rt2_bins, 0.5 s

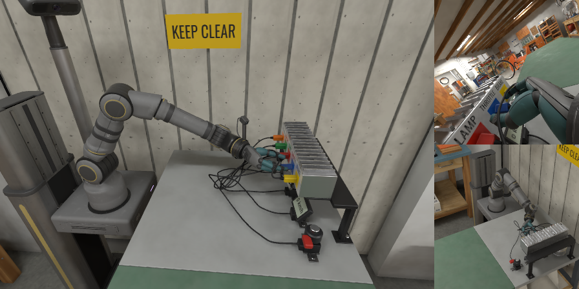R 657 -67 169, 98 -3 -18, -3 -100 0, 26, tips 16 13 104, 13 66 105, 5 37 64. Base. Camera 527 -606 536, -8 86 -50, 100 8 -2

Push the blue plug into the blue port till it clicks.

0 80 127 142 130 187 131 255 127 160 118 131 100 118 128 127 125 128 128 128
